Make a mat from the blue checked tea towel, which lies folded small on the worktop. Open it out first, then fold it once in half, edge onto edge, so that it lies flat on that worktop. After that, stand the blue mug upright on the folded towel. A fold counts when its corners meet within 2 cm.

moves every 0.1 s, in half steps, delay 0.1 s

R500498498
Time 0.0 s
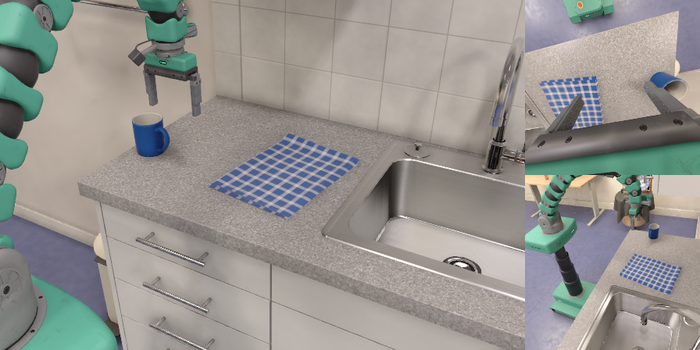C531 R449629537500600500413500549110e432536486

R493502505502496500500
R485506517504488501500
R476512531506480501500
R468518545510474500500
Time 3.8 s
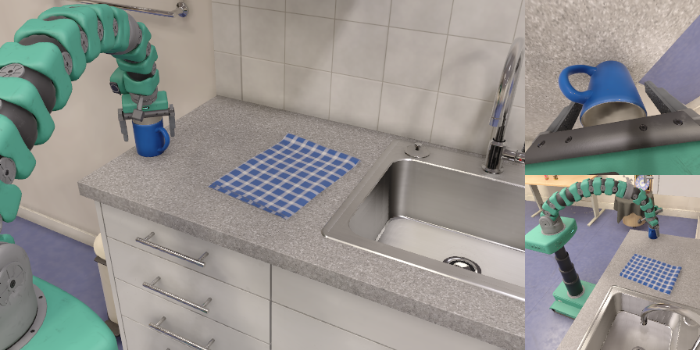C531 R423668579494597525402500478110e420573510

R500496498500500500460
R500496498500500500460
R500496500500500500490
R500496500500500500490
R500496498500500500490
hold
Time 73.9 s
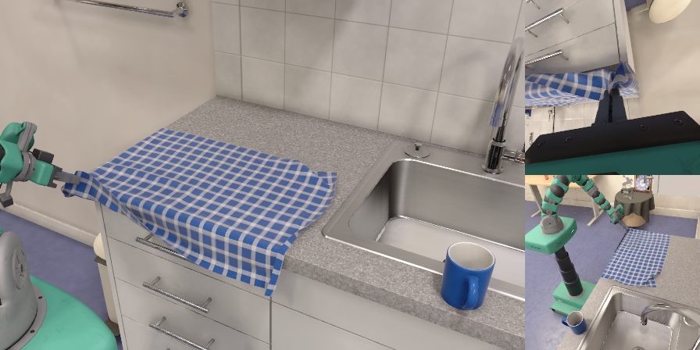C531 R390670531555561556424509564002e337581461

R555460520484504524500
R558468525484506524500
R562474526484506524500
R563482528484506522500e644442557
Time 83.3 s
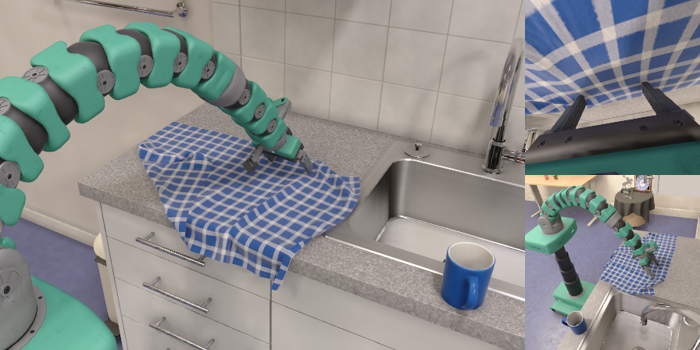C531 R518676556533580551416500554100e469582487

R553502528
R548504535502498500500
R545502540502496500500
R545502540
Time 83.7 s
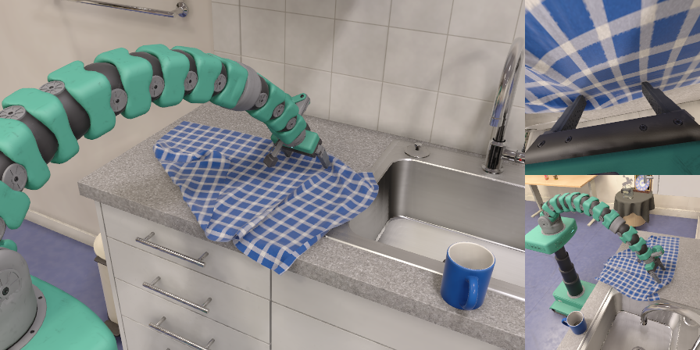C531 R529676563532579552415500553100e473590490

R540502535500498500500
R533504530
R519502523502498500500e517542505
R506502511
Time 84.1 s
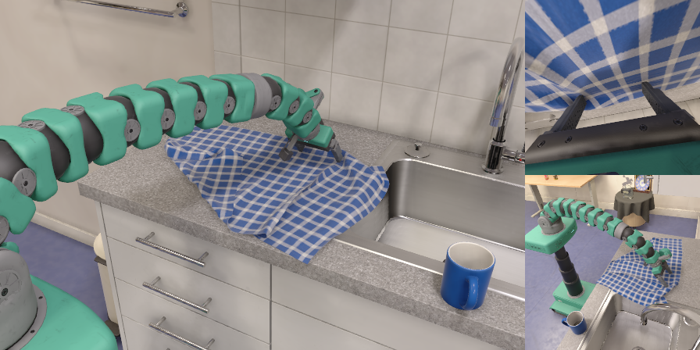C531 R537676570532580552415500552100e476604494

hold
hold
hold
hold
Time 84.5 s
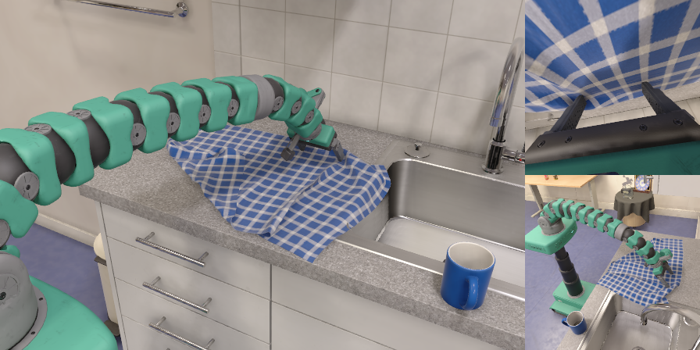C531 R538676571532579552415500552100e478605493

R498484500
R496462501498500502490
R486434503498502502492
R471424500499506504464
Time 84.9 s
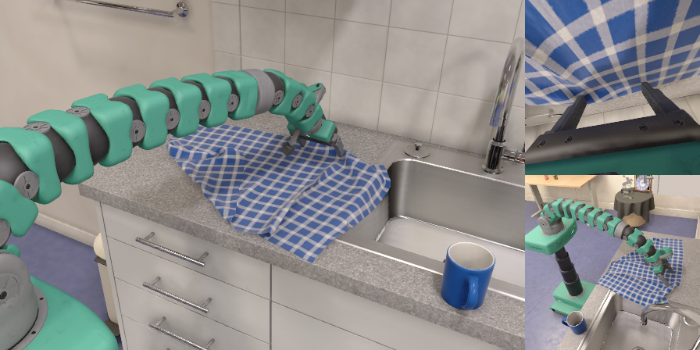C531 R537671571532580552415500552090e478602493

R447430500496514509500
R427440500491522514460
R411458501489526516482
R404468501489526515500
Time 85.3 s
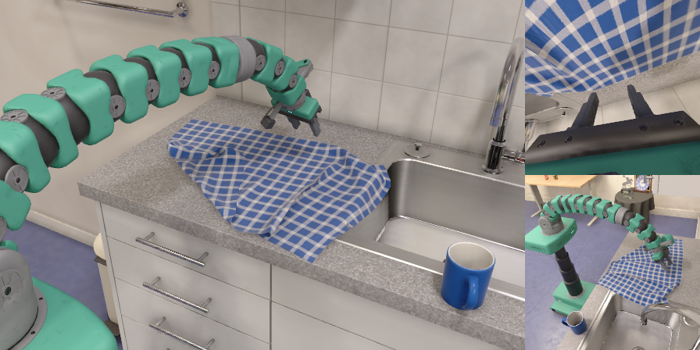C531 R525658571531584545422496562045e470587495

R400480500489526515500
R398492502489528515500
R400498501488528513500
R398500500488528511500
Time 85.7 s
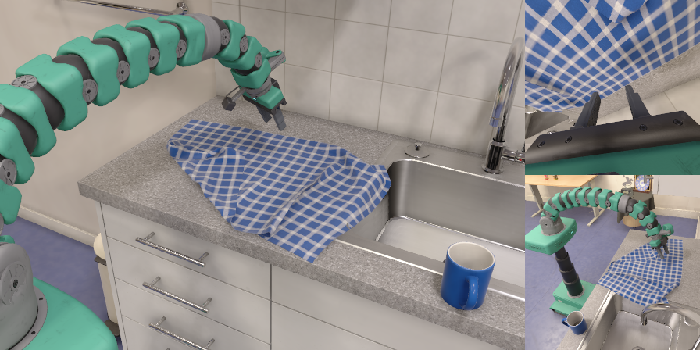C531 R504655571530590532436493577045e454578500

R398504500490528510500
R400514500488528511500
R411524501489526508500
R423530501491524506500
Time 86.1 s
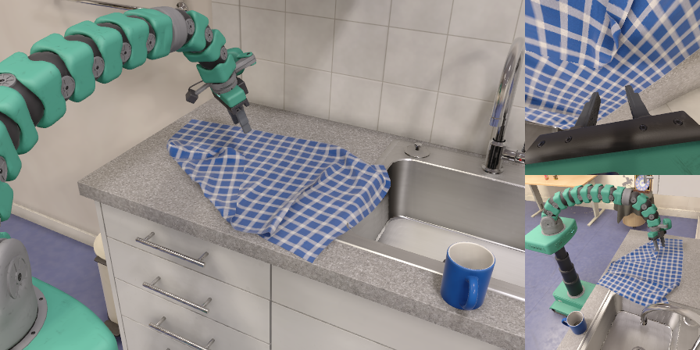C531 R483657571528594519453496588045e439577506

R443526501493518505500
R463520499495512503500
R481512498
R491500498498502500500
